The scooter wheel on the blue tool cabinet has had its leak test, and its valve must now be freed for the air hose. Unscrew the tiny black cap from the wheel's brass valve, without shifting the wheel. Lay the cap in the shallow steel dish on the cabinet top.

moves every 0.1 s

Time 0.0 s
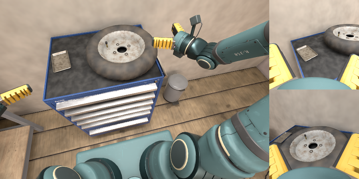C559 R528584365429507570570502571087e573515279 L399590313519507598595524480087e417514231

hold
L501500502499500504500
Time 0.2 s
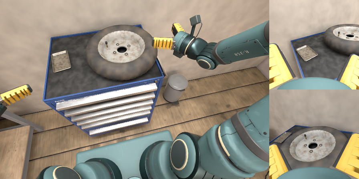C559 R528584365429507570570502571087e573515279 L399590313519507598595524480087e417514231

L504500505498501509500
L508500511496503520500
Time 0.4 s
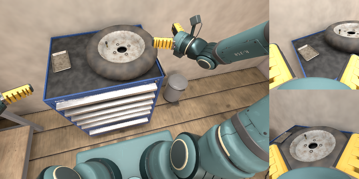C559 R528584365429507570570502571087e573515279 L400590314519511598592531478087e418513231

L513500517494506533500
L517501523493509544500
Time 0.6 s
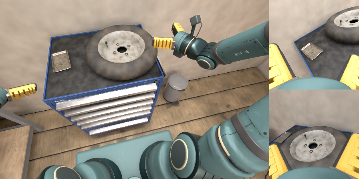C559 R528584365429507570570502571087e573515279 L403590318520520596580553472087e421513229

L521501527492513550500
L523501530492517553500
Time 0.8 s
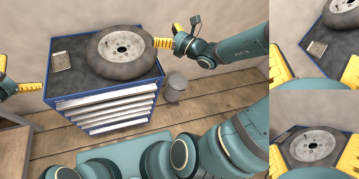C559 R528584365429507570570502571087e573515279 L407590324520533592552576462087e423512228

L523501529492521552500
L523502529493524551500
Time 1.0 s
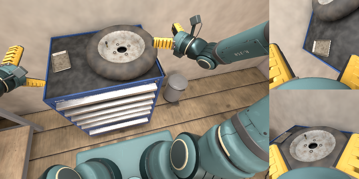C559 R528584365429507570570502571087e573515279 L412590330519545587514586452087e424511228

L523502530493528551500
L520502526495526543500
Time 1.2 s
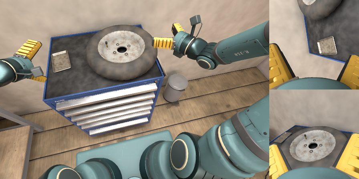C559 R528584365429507570570502571087e573515279 L417591336519556581474582449087e423512231

L515501520497520531500
L511502514498516523500
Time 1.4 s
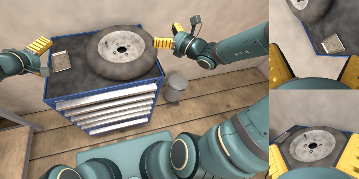C559 R528584365429507570570502571087e573515279 L420591340517561577452574453087e422512234

L510502513498515520500
L510502513497516519500
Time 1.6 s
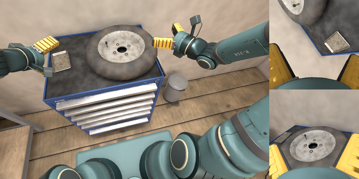C559 R528584365429507570570502571087e573515279 L422591343517564575437565458087e421512236

L511502513498516519500
L511502513498517519500
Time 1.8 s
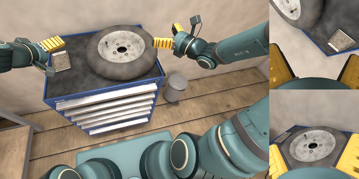C559 R528584365429507570570502571087e573515279 L424592345516568572424555465087e420513239

L511502513498518519500
L510502514498518519500
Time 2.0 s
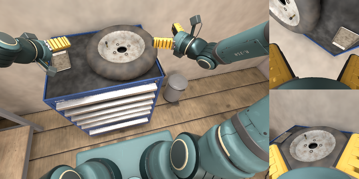C559 R528584365429507570570502571087e573515279 L426592348516571569414544475087e419513242

L514504517498524524500
L519504523498533532500e504503530
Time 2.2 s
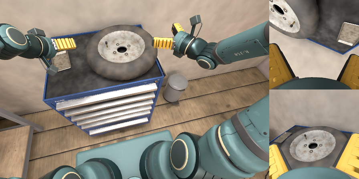C559 R528584365429507570570502571087e573515279 L429593352515575565404527491087e418514246

L522505528498541536500
L523506530498544537460
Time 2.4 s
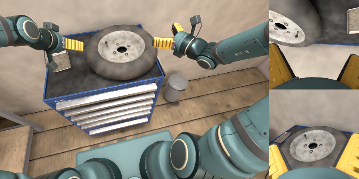C559 R528584365429507570570502571087e573515279 L434594358514580559402501521087e419515253

L521508530499545535460
L523508529499547534460
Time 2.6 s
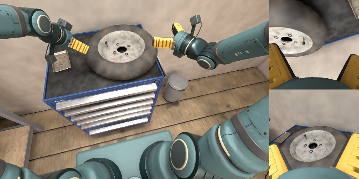C559 R528584365429507570570502571087e573515279 L439595364512583554417479551085e420516261

L522508529499548533500
L522509530500548532460
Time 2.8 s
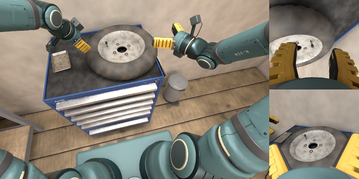C559 R528584365429507570570502571087e573515279 L443597370510586549446463576042e420519269

L521510530501549530470
L520511528501549529500
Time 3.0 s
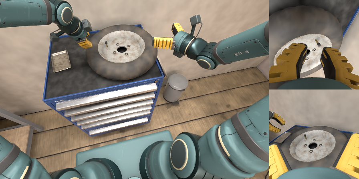C559 R528584365429507570570502571087e573515279 L448599376508588546484455588026e420523277

L519512528502551529500
L518512528502551528500
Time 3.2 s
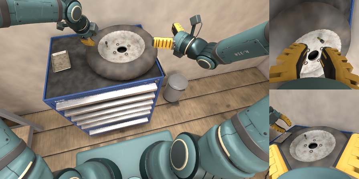C559 R528584365429507570570502571087e573515279 L452602382507589545526455586026e421527285

L516513527502550527500
L516514527503550527500
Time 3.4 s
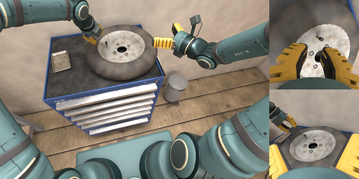C559 R528584365429507570570502571087e573515279 L455605388505590543562463569026e421532291

L515515526504549527500
L513515523504546525500
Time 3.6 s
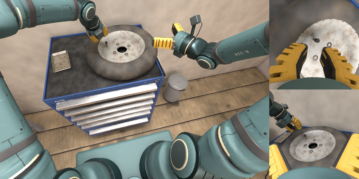C559 R528584365429507570570502571087e573515279 L458608393503590544587476543026e422537297

L510513519503539522500
L508511516503532518500
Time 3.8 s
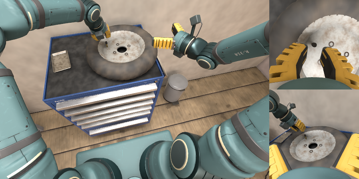C559 R528584365429507570570502571087e573515279 L460610397502589545598489517026e423541301

L505508511503522512500
L503505507502514508500
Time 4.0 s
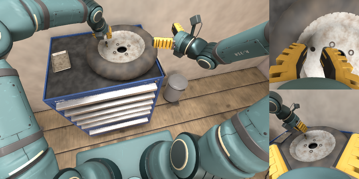C559 R528584365429507570570502571087e573515279 L461612399502588547600497503026e424544304

L501502503501507504500
L501501501
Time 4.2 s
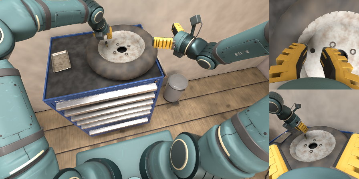C559 R528584365429507570570502571087e573515279 L461612400501588547600499499026e424545304

L500500500500501500500
hold
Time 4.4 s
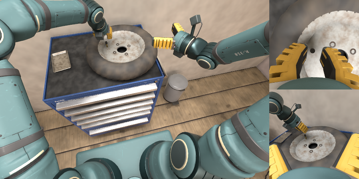C559 R528584365429507570570502571087e573515279 L461612400502588547600499498026e424545304

hold
L500501500
L500503500495500500500
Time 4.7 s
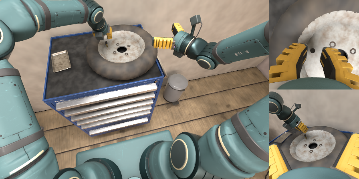C559 R528584365429507570570502571087e573515279 L461612400502588547600499498026e424545304

L500506501490500500500
L500509502485499501500
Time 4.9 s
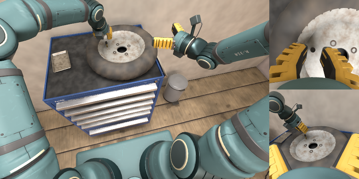C559 R528584365429507570570502571087e573515279 L461613400502591541600499498026e424547306

L500513502482500501500
L501515501480500501500
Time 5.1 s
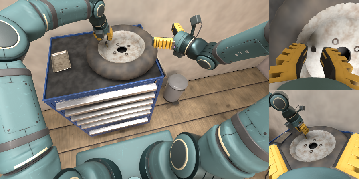C559 R528584365429507570570502571087e573515279 L461616400501596529600500499026e427552310

L500516501480500501500
L501515501483500500500
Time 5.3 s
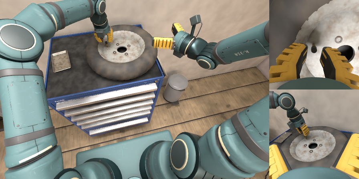C559 R528584365429507570570502571087e573515279 L461619400500599515600500499026e431558315

L501513500486500500500
L500509500491500501500
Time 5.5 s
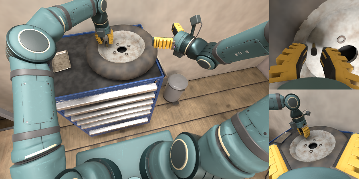C559 R528584365429507570570502571087e573515279 L461622400501600505600499499026e434563318

L500506500495500501500
hold
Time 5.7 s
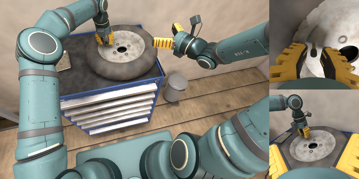C559 R528584365429507570570502571087e573515279 L461623400500600501600500499026e436566320

L499501500499500500500
hold
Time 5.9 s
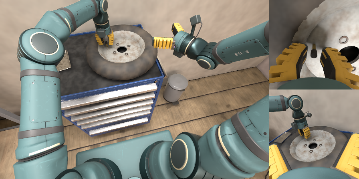C559 R528584365429507570570502571087e573515279 L461623400500600500600500499026e436566320

L500500500500500500474
hold
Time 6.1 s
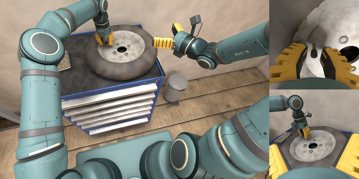C559 R528584365429507570570502571087e573515279 L461623400500600500600500499026e436566320

hold
hold
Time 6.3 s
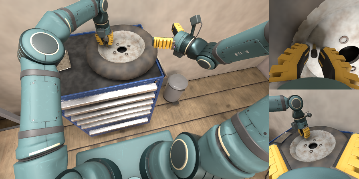C559 R528584365429507570570502571087e573515279 L461623400500600500600500499008e436566320

hold
hold
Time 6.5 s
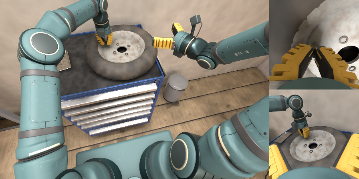C559 R528584365429507570570502571087e573515279 L461623400500600500600500499004e436566320

L500501500500496500500
L500501500500489500500
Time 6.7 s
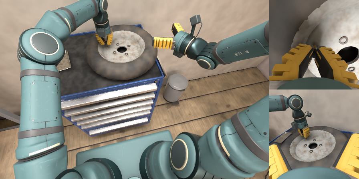C559 R528584365429507570570502571087e573515279 L461623400500600500600500503004e436566320

L500501500500478500500
L500501500500466500500
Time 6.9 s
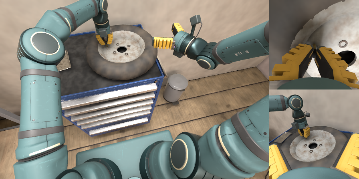C559 R528584365429507570570502571087e573515279 L461623401500600500598500521003e437566320

L500501500500456500500
L500501500500450500500
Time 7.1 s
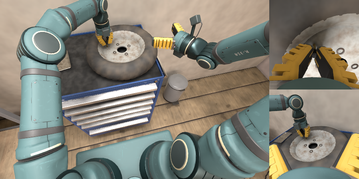C559 R528584365429507570570502571087e573515279 L461623401500600500586500551003e438565320

L500502500500447500500
L500502500500445500500
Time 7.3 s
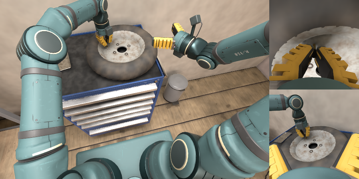C559 R528584365429507570570502571087e573515279 L461623401500600500560500580003e439564320

L500501500499444500500
L500501500499446500500
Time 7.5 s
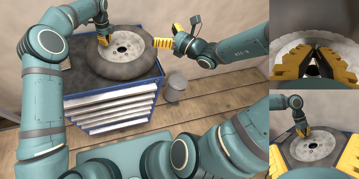C559 R528584365429507570570502571087e573515279 L461623401500600500525500597003e440563319

L500502500500445500500
L500502500500445500500
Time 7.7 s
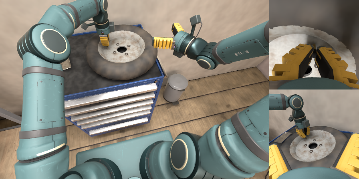C559 R528584365429507570570502571087e573515279 L461623401500600500487500599003e442562319

L500502500500444500500e503498500
L500502500500444500500
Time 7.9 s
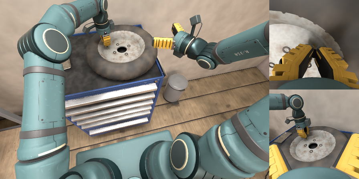C559 R528584365429507570570502571087e573515279 L461623401500600500449500586003e443561319

L500502499500446500500
L500502499499445500500
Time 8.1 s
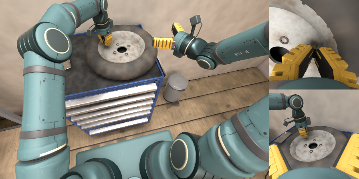C559 R528584365429507570570502571087e573515279 L461623401500600501420500561003e443560319

L500502499499445500500
L500502500500444500500
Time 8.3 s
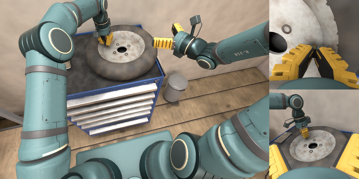C559 R528584365429507570570502571087e573515279 L461623401500600500403500525003e445560319

L500502499500446500500
L500502499500446500500
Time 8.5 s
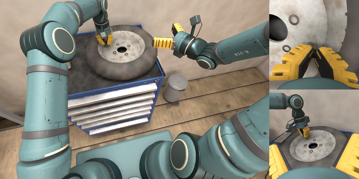C559 R528584365429507570570502571087e573515279 L461623401500600501401500486003e447559319

L500502500499444500500
L500502500499445500500
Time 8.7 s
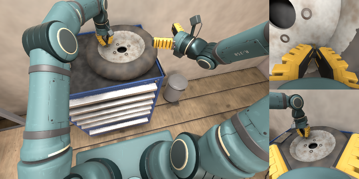C559 R528584365429507570570502571087e573515279 L461623401500600500414500449003e449559318

L500502500500445500500
L500502499500445500500
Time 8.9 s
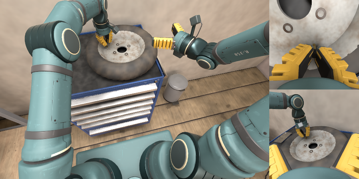C559 R528584365429507570570502571087e573515279 L461623401500600500440500420003e451558318

L500502499500445500500
L500502500500446500500
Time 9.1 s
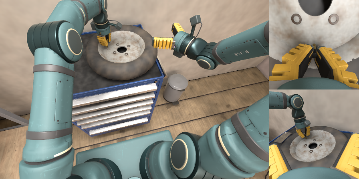C559 R528584365429507570570502571087e573515279 L461623401500600500475500403003e452557318

L500502500500445500500
L500502500500446500500
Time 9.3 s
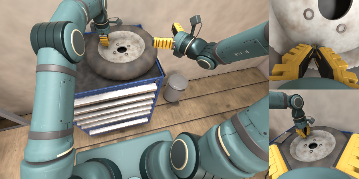C559 R528584365429507570570502571087e573515279 L461623401500600501515500401003e454557318

L500502500499444500500
L500502500499446500500
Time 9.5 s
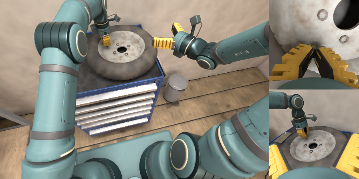C559 R528584365429507570570502571087e573515279 L461623401500600500551500414003e456557318

L500502500500447500500
L500502500500451501500
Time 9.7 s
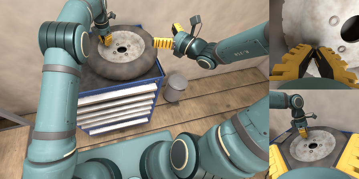C559 R528584365429507570570502571087e573515279 L461623401500600500578500438003e458557318

L500502500500460501500
L500501500500471500500
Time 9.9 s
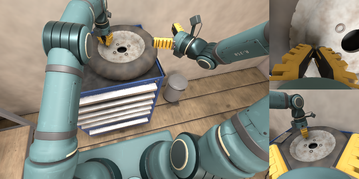C559 R528584365429507570570502571087e573515279 L461623401500600500592500461003e460557318

L500501500500483500513
hold
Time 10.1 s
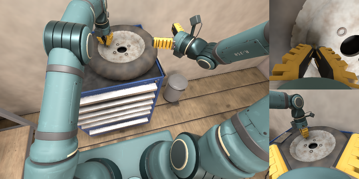C559 R528584365429507570570502571087e573515279 L461623401500600500596500471003e461557318

hold
hold
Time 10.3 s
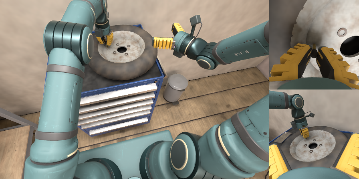C559 R528584365429507570570502571087e573515279 L461623401500600500596500471020e461557318

L500501500500500500500
hold
